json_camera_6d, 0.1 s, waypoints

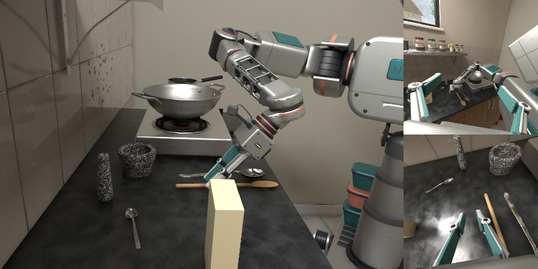R 28 117 793, -67 72 19, -8 -33 94, 32. L 609 -244 584, -89 -14 44, 46 -15 88, 144. Camera 429, 6 -94 -33
{"right": {"position": [0.028, 0.117, 0.793], "rotation": [-0.736, -0.615, -0.281, -0.084, -0.330, 0.940], "gripper": 0.032}, "left": {"position": [0.609, -0.244, 0.584], "rotation": [0.050, -0.979, -0.199, 0.458, -0.155, 0.876], "gripper": 0.144}}

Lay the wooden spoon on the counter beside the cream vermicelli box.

{"right": {"position": [0.043, 0.094, 0.833], "rotation": [-0.738, -0.621, -0.263, -0.060, -0.328, 0.943], "gripper": 0.032}, "left": {"position": [0.609, -0.245, 0.585], "rotation": [0.050, -0.979, -0.199, 0.457, -0.155, 0.876], "gripper": 0.144}}
